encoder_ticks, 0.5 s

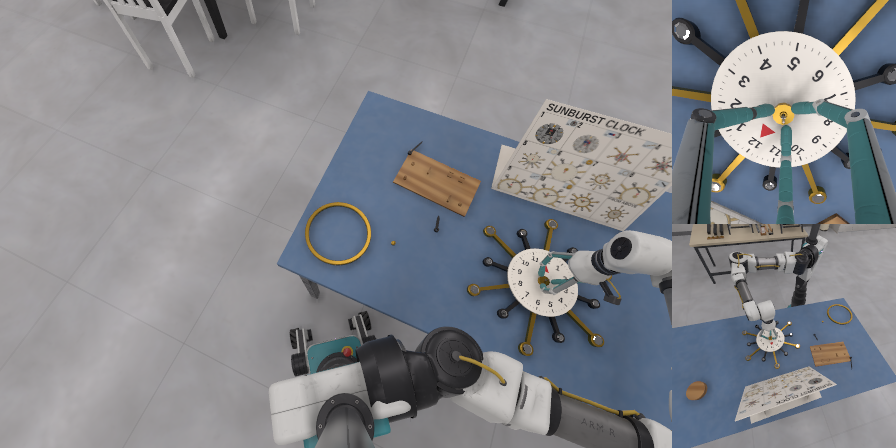R joints 85 131 -86 104 -83 83 89, 165 -650 864, 0 1 -100, 44 90 1, 26, tips 0 -20 199, 18 7 199, -14 12 199. Torso joints 258. Base. Camera 132 -24 1756, 35 -7 -93, -22 -98 -1
3013,3538,1075,3228,1100,2998,3061,26,0,-20,199,18,7,199,-14,12,199,258,0,0,2048

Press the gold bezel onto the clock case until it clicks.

2996,3490,1118,3304,1100,3010,3161,70,0,-45,199,38,22,199,-37,22,199,256,0,0,2048
